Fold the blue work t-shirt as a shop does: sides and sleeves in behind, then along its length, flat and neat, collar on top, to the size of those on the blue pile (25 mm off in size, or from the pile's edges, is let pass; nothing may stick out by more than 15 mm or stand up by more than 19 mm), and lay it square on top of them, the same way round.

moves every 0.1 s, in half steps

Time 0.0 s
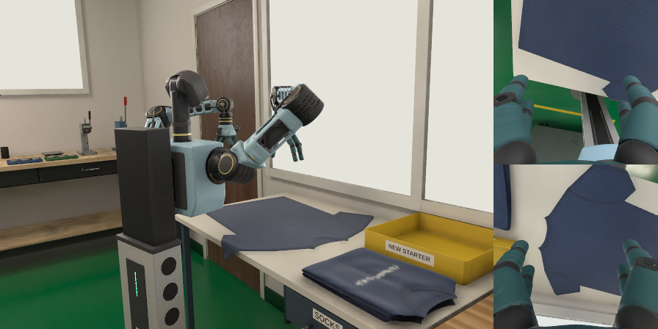C509 R530548604500600500427500568112t519434631i519566631m481566631r481434631e537501528 L474555675500600500573500432112t519566631i519434631m481434631r481566631e399513683

R499500499 L499500499
E491498
E467493
E433485
E399477
E373471
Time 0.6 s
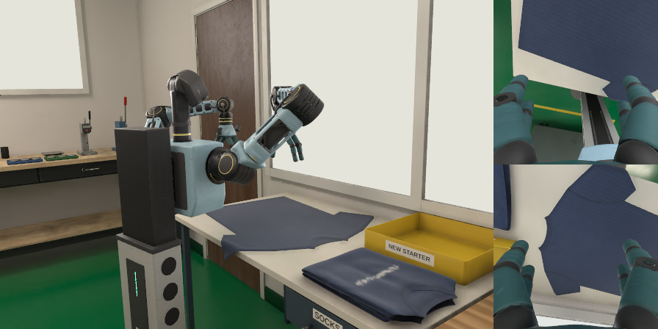C509 R530548604500600500427500568112t519434631i519566631m481566631r481434631e537501528 L474555675500600500573500432112t519566631i519434631m481434631r481566631e399513683

E360469
E363469
E381473
E413480
R498498498
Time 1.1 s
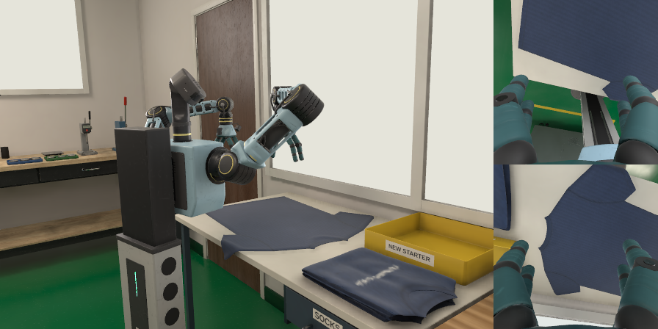C509 R530548604500600500427500568112t519434631i519566631m481566631r481434631e537501528 L474555675500600500573500432112t519566631i519434631m481434631r481566631e399513683

L498498498
hold
hold
hold
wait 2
B499502499
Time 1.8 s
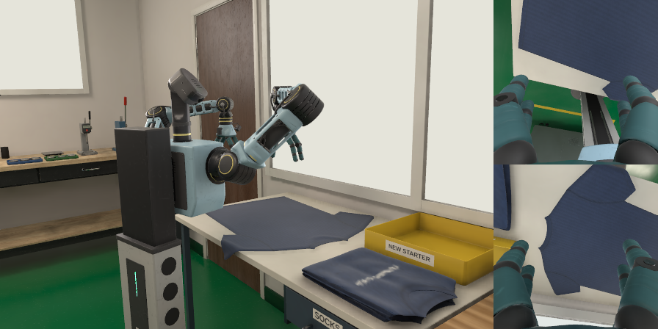C509 R530548604500600500427500568112t519434631i519566631m481566631r481434631e537501528 L474555675500600500573500432112t519566631i519434631m481434631r481566631e399513683

B495509493
B488521485
B481533476
B475543469
B471551463
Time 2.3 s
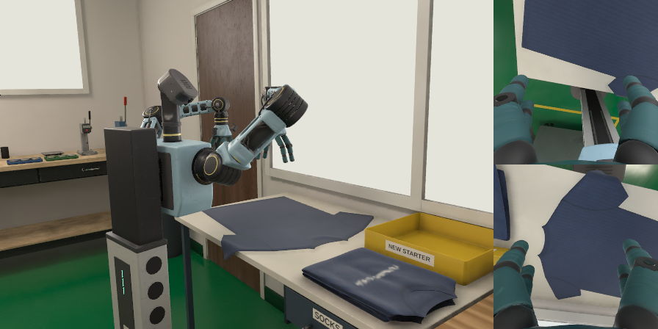C509 R519548601500600500431500572112t519434631i519566631m481566631r481434631e520501525 L467555675500600500569500428112t519566631i519434631m481434631r481566631e392513689

B469555460
B469556459
B470553461
B474547466
B479538472
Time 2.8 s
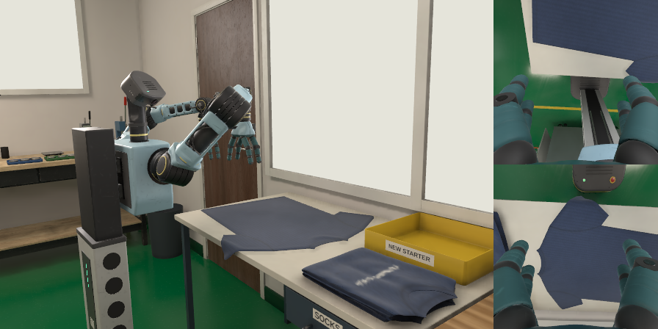C509 R491548597500600500442500581112t519434631i519566631m481566631r481434631e483501522 L450555678500600500558500419112t519566631i519434631m481434631r481566631e379513701

B484527480
B491515489
hold
hold
hold
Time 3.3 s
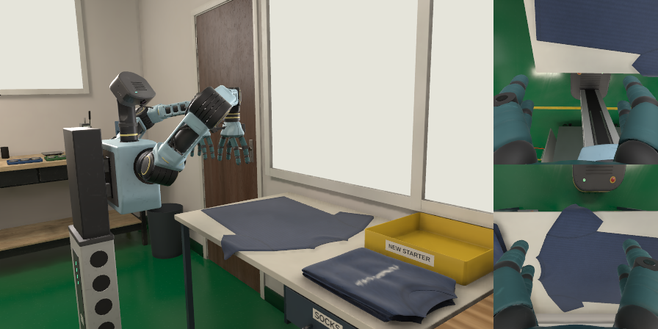C509 R484548597500600500445500583112t519434631i519566631m481566631r481434631e473501522 L447555679500600500555500417112t519566631i519434631m481434631r481566631e376513705

hold
hold
R494496500
R497488499e501488504 L497488499e502490499
R502472499e501472502 L502472499e502472499
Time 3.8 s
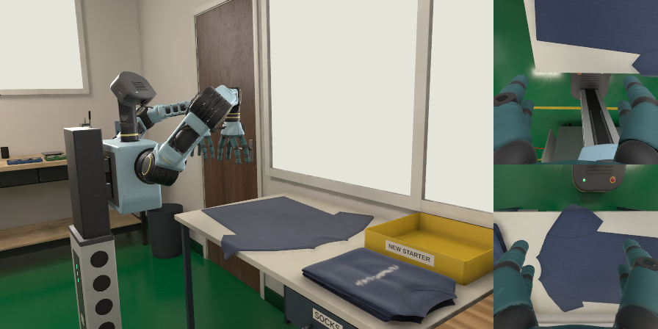C509 R484547597500600500445500583112t519434631i519566631m481566631r481434631e473501522 L447555680500600500555500417112t519566631i519434631m481434631r481566631e376513705

R499452498e501454502 L499452498e502456499
R497436499e499444503 L497436499e504444499
R496434500e499440503 L496434500e504442499
R497436499e499440503 L497434499e504442499
R497442499e501442502 L499442498e502442499
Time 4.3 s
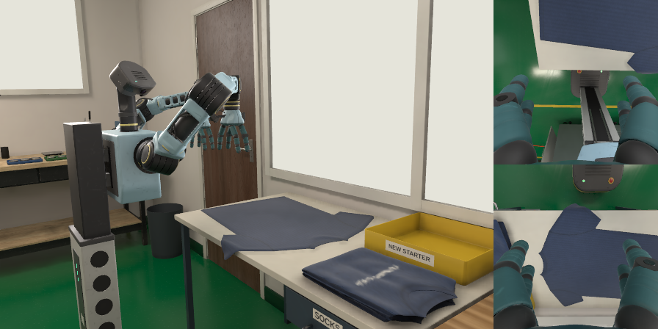C509 R484536597500600500445500583112t519434631i519566631m481566631r481434631e472490522 L447543680500600500555500417112t519566631i519434631m481434631r481566631e376503705

R499454498e504446500 L499454498e501446502
L497472499e501462502
L497486499
R497496499
hold
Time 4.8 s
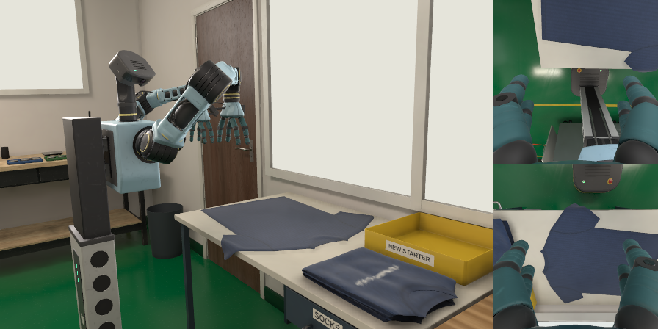C509 R484531597500600500445500583112t519434631i519566631m481566631r481434631e473484522 L447537679500600500555500417112t519566631i519434631m481434631r481566631e376496705

hold
E507501
E529505
E562509
E597514
E624518
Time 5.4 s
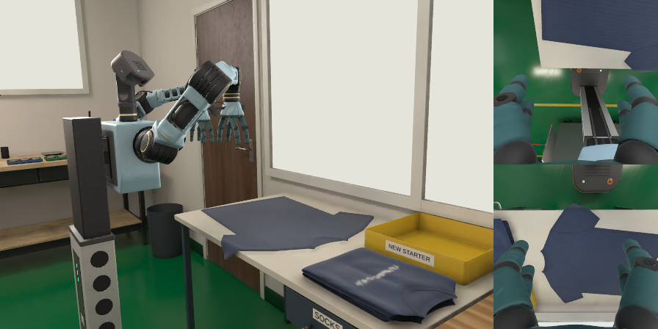C509 R484531597500600500445500583112t519434631i519566631m481566631r481434631e473483522 L447537679500600500555500417112t519566631i519434631m481434631r481566631e376496705

E639520
E639520
E623518
E593514
E556509
